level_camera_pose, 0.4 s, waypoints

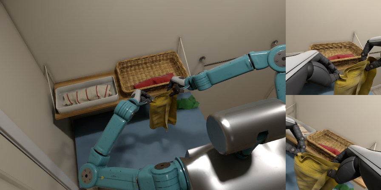R 110 841 655, -32 94 -11, -34 0 94, 0, tips 16 43 122, 22 54 126, 6 53 124. L 4 841 616, 63 75 22, 33 0 -94, 0, tips 16 -46 122, 22 -55 125, 6 -50 124. Base. Camera 1386, -3 79 61, 100 3 0
R527710414468594489466500594000t500500500i500500500m500500500 L501710404563575522533500406000t500500500i500500500m500500500 B500500500

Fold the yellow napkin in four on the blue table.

R527701414468594489466500594000t504532482i496474486m499489494 L501701404t503471483i497525487m500508495
